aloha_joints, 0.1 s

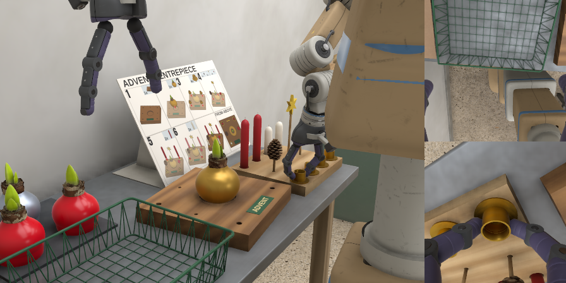R joints 74 51 -124 119 -53 -46 100, 270 -359 46, 21 -15 -97, 62 79 1, 22, tips 0 -19 145, 0 20 146. L joints 125 19 -114 106 -69 28 -95, 372 171 337, 0 0 -100, 0 -100 0, 126, tips 0 75 146, 0 -74 147. Torso joints 619. Base. Camera -11 650 464, 44 -84 -31, -89 -46 0
[2.181, 0.327, -1.995, 1.846, -1.209, 0.491, -1.655, 1.00, 0.000, 0.075, 0.146, 0.000, -0.074, 0.147, 1.283, 0.882, -2.173, 2.078, -0.928, -0.798, 1.753, 0.18, 0.000, -0.019, 0.145, 0.000, 0.020, 0.146, 0.619, 0.000, 0.000, 0.000]

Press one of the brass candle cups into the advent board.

[2.181, 0.327, -1.995, 1.847, -1.209, 0.491, -1.654, 1.00, 0.000, 0.075, 0.146, 0.000, -0.074, 0.147, 1.298, 0.887, -2.169, 2.100, -0.957, -0.795, 1.777, 0.06, 0.000, -0.001, 0.138, 0.000, -0.008, 0.133, 0.619, 0.000, 0.000, 0.000]
